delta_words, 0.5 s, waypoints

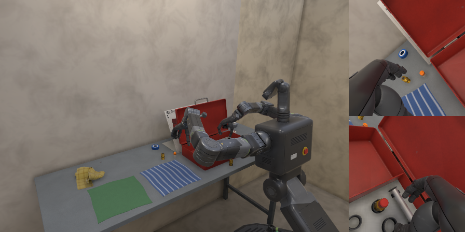R 338 658 1460, 0 100 2, -88 0 48, 49, tips 15 15 125, 24 79 125, 6 79 125, -10 40 66, -21 39 59. L 44 611 1269, 0 100 0, 54 0 -84, 96, tips 15 12 123, 21 -106 124, 4 -106 125, -13 -107 122, -28 -104 102. Base. Camera 782, 0 34 94, 100 1 0

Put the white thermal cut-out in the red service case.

R right 139 up 10 away 137 tipnear 1 ccw 5 close 1t500500500i500500500m500499500r500500500l500500500 L right 0 tipaway 0 B500500500
